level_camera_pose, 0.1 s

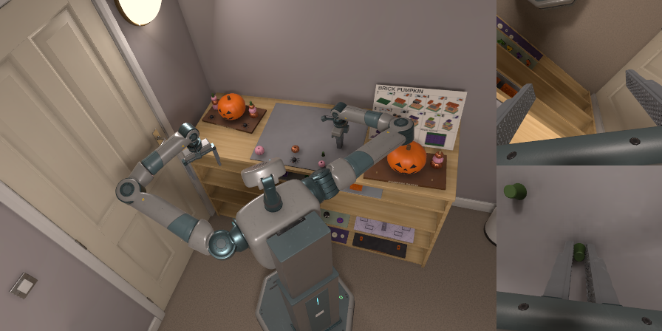R 203 1556 1339, 0 100 0, 48 0 88, 16. L -468 1288 1063, 0 100 0, -87 0 -49, 128. Base. Camera 1581, -16 76 63, 98 20 0
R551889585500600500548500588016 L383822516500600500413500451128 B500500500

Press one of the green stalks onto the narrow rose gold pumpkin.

R553882584500600500548500588000
